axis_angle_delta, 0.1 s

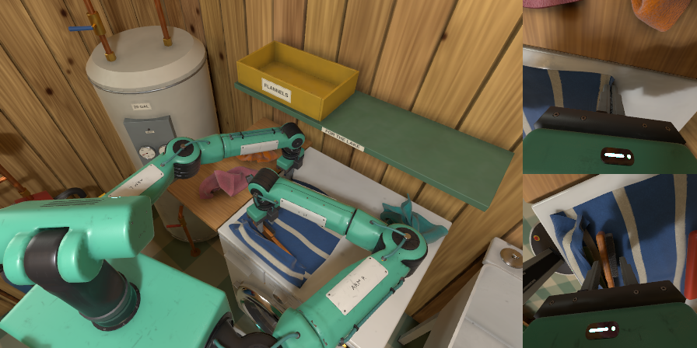R 488 -78 48, 0 0 -100, 90 -43 0, 36. L 746 -66 13, 0 0 -100, 96 -28 0, 2. Base. Camera 11 -306 899, 59 29 -75, 41 -91 -3

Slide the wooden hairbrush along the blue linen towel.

right position: 0.0 0.0 -0.4; rotation: -0.36 -0.93 0.01 0.4
left position: 0.0 0.0 0.0; gripper: 0.0
base: 0.0 0.0 0.0
